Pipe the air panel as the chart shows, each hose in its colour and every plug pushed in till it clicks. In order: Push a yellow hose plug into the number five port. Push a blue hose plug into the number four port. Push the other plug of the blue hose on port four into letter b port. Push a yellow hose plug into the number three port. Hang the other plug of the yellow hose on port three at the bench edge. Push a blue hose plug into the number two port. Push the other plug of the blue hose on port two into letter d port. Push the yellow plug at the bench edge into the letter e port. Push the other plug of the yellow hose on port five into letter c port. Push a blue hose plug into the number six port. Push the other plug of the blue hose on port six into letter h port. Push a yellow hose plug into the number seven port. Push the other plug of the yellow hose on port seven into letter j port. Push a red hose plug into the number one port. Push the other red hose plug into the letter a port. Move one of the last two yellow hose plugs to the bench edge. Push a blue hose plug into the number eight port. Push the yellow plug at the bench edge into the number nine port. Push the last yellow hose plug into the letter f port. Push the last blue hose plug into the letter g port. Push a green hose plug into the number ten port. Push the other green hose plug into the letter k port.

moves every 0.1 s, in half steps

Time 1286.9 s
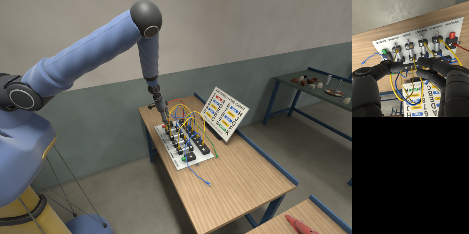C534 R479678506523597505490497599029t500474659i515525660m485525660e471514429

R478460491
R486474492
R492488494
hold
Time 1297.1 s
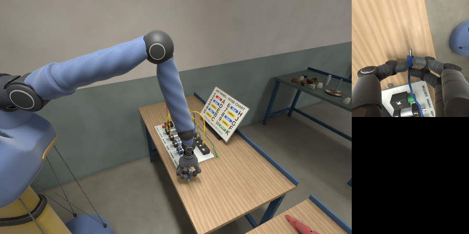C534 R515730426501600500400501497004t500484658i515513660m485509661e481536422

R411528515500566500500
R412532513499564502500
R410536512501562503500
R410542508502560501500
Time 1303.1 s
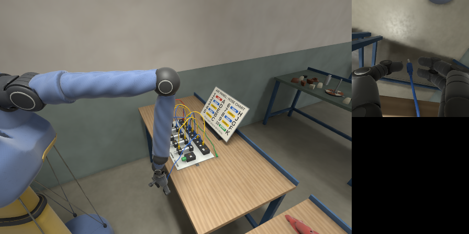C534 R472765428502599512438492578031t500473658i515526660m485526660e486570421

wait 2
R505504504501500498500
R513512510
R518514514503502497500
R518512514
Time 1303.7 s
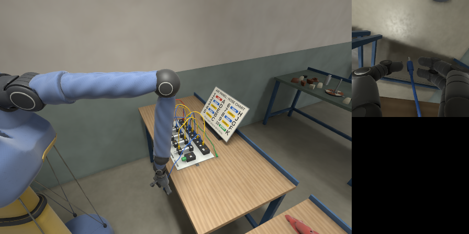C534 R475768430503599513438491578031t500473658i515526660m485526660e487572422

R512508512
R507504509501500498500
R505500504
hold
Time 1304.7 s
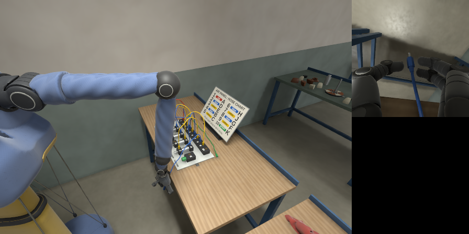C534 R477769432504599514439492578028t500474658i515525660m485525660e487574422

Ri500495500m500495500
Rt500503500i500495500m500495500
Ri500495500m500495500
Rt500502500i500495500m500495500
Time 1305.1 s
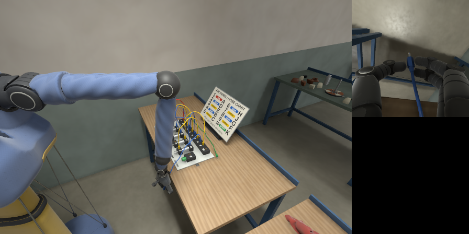C534 R477769432504599514439492578016t500480659i515517660m485518660e487574422

Rt500503500i500495500m500495500
Rt500504500i500496500m500495500
Rt500504500
Rt500503498i500496498m500498499
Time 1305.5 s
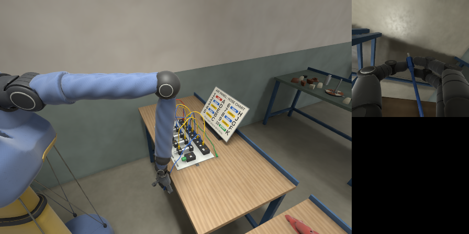C534 R477769432504599514439492578009t500483659i515515661m485513660e487574422

Rt500510493i500489494m500493495
Rt500516489i500484490m500487492
hold
Rt500514492i500483491m500493497
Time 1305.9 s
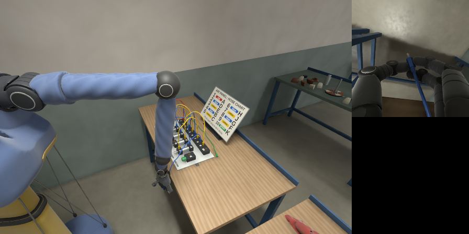C534 R477769432504599514439492578000t500486657i515515660m485501653e487574422

Rt500512494i500484493m500499501
Rt500509496i500486494m500502503
Rt500506497i500488495m500503503
Rt500503498i500490495m500505503
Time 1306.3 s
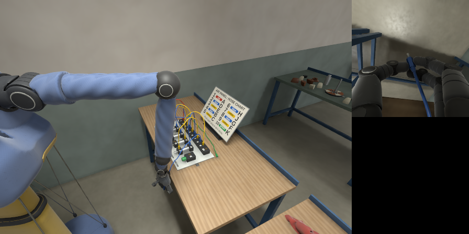C534 R477769432504599514439492578000t500486657i515515661m485503656e487574422

Rt500502499i500491496m500505503
Rt500501500i500492497m500505503
Rt500500501i500493497m500504502
Ri500494497
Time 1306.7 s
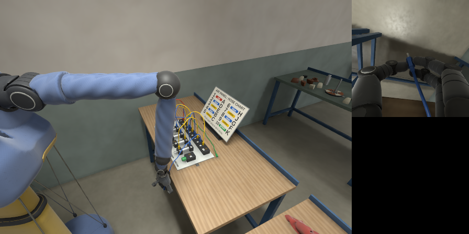C534 R477769432504599514439492578005t500484659i515514661m485509659e487574422

hold
Rm500501500
Rt500502499i500494497
hold
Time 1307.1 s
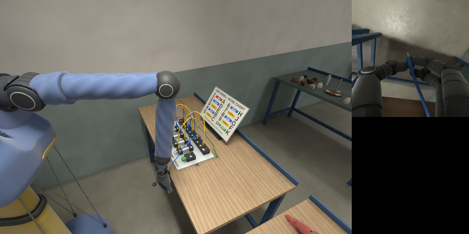C534 R477769432504599514439492578006t500483659i515514661m485510659e487574422

Rt500503498i500493496m500499500
R494490498t500504498i500492496m500499499
R487476495m500498499
R482456492501500498500t500504498
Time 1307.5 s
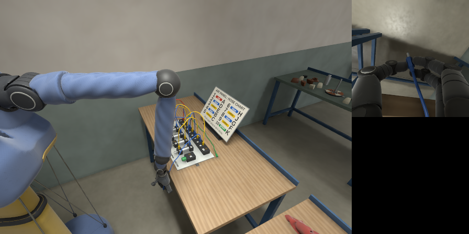C534 R476766431504599514439492578005t500484659i515514661m485509658e487572422

R480436491502500494500i500492496
R483416493504502491500e495436487
R486400496505504489500e491418479
R490390504507506488500e487408484
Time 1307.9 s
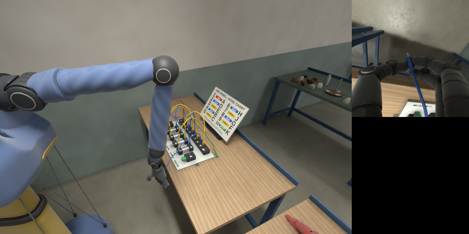C534 R473748431511598516440494579005t500484659i515514661m485508658e485557419

R494388508510510487500e484406487
R497390512510514487500e480410485
R501392518512518488500
R504394526513520486500
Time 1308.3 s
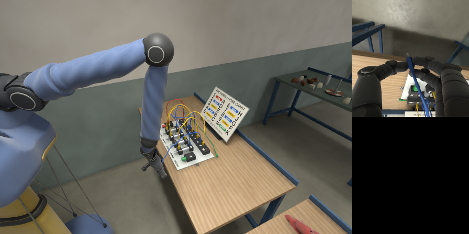C534 R473726433522595521448493585005t500484659i515514661m485508658e481537416

R508396534514520487500i500493496m500501500
R509400541514520487500
R510404548516522487500
R508410558516522487500i500492496
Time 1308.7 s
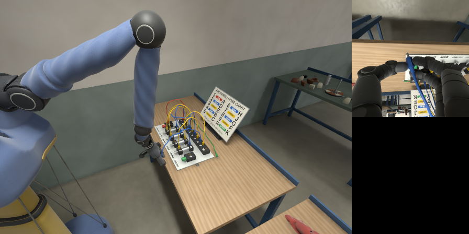C534 R475708441533591525459490591005t500484659i515514661m485509658e475520412

R506414568516520487500m500499500
R503422575515518489500
R499432584515516489500
R493442595515514491500
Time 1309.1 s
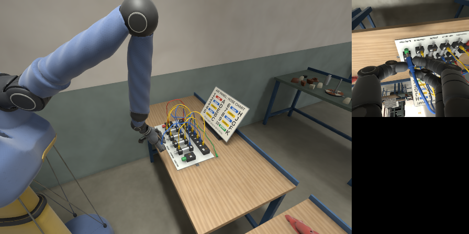C534 R476690459544584530471481594004t500484659i515514661m485508658e470510410

R484452600514514493500
R480462604509510493500
R478474608
R479490611t500503499i500493496m500501500
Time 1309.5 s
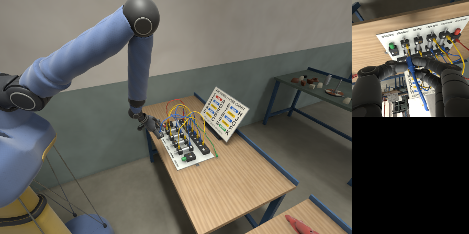C534 R473684481549581532476477594004t500484659i515514661m485508658e470510416

R484508610
R497530601
R517556583
R534576562
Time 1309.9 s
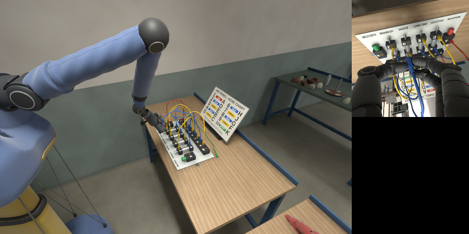C534 R474692501549582531476477595005t500484659i515514661m485509658e477527424

R549584544
R555586534
R556588526
R552584520
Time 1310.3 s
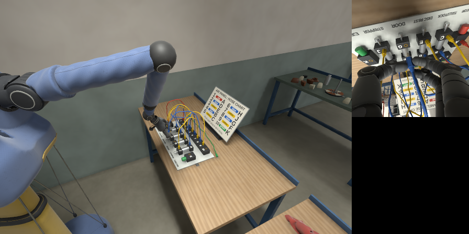C534 R486711509549582531477478595005t500484659i515514661m485509658e483546427

R547572513
R535554508
R524536504
R514520502
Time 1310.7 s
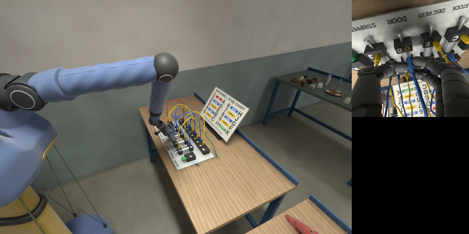C534 R493722511549581532477477595005t500484659i515514661m485509658e485557428

R504506500
R499500497
hold
hold
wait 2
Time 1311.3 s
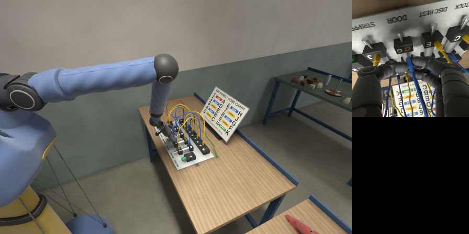C534 R494723511549581532476477594005t500484659i515514661m485509658e485558428

hold
R500502500505500498500
R500510500509500493500
R500514500510500491500
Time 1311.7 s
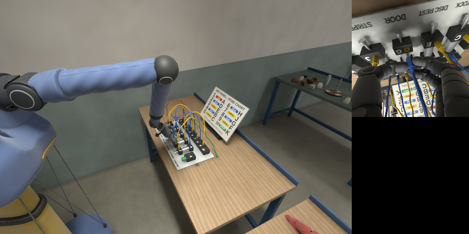C534 R494725511551579535476474594005t500484659i515514661m485509658e485560428

R500512500508500491500
R502504501
R499500497503500497500
hold
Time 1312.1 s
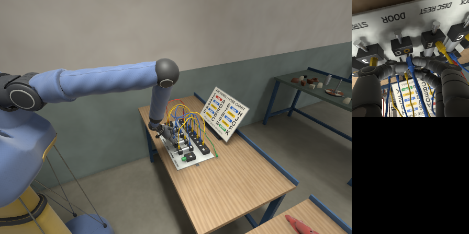C534 R495726512554576537475472593005t500484659i515514661m485509658e486563428

Ri500492495
hold
hold
hold
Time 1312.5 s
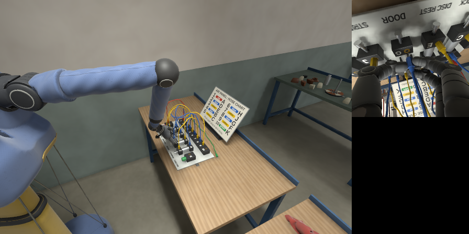C534 R495726512554576537475472593005t500483659i515513661m485509658e486563428

Rt500504498m500499500
hold
hold
R494500500498500499500
R492504499496500500500
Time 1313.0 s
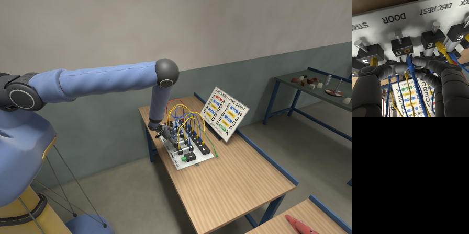C534 R494726512554576537475473593005t500484659i515513661m485508658e486563428

R494504500
R500502500
R504502500
R504502500
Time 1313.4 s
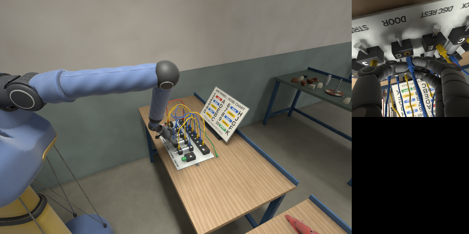C534 R494728512554576536475474593005t500484659i515513661m485508658e486565428

R501502498
R496502498
R496500498
hold
